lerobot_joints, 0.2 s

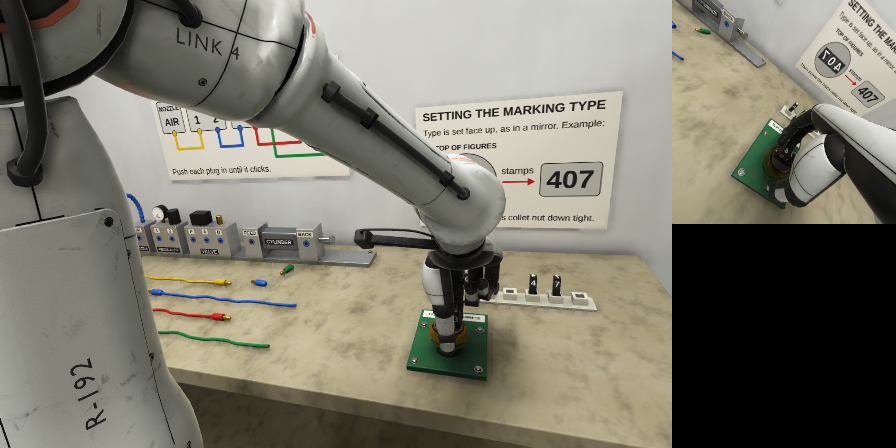R joints 34 -5 128 29 31 -65, 508 -206 935, 1 -1 -100, 99 -12 1, 65, tips 21 23 177, 34 109 178, 9 110 178, -14 57 94, -30 55 84. Torso joints 445. Base. Camera -80 -171 1331, 92 20 -33, 18 -98 -11
{"j1.pos": 33.8, "j2.pos": -4.5, "j3.pos": 128.2, "j4.pos": 29.4, "j5.pos": 30.6, "j6.pos": -64.5, "grip.pos": 48, "thumb_x.pos": 21.1, "thumb_y.pos": 23.1, "thumb_z.pos": 176.5, "index_x.pos": 33.5, "index_y.pos": 109.3, "index_z.pos": 177.9, "middle_x.pos": 9.1, "middle_y.pos": 109.6, "middle_z.pos": 177.6, "ring_x.pos": -14.4, "ring_y.pos": 57.3, "ring_z.pos": 93.8, "little_x.pos": -30.1, "little_y.pos": 55.4, "little_z.pos": 84.2, "t1.pos": 444.8, "forward.pos": 0.0, "left.pos": 0.0, "turn_left.pos": 0.0}

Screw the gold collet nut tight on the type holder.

{"j1.pos": 37.1, "j2.pos": -1.6, "j3.pos": 125.4, "j4.pos": 34.9, "j5.pos": 40.0, "j6.pos": -85.6, "grip.pos": 48, "thumb_x.pos": 20.5, "thumb_y.pos": 22.7, "thumb_z.pos": 176.5, "index_x.pos": 33.5, "index_y.pos": 109.3, "index_z.pos": 177.9, "middle_x.pos": 9.1, "middle_y.pos": 109.7, "middle_z.pos": 177.6, "ring_x.pos": -14.4, "ring_y.pos": 57.5, "ring_z.pos": 92.9, "little_x.pos": -30.4, "little_y.pos": 56.2, "little_z.pos": 83.8, "t1.pos": 444.8, "forward.pos": 0.0, "left.pos": 0.0, "turn_left.pos": 0.0}
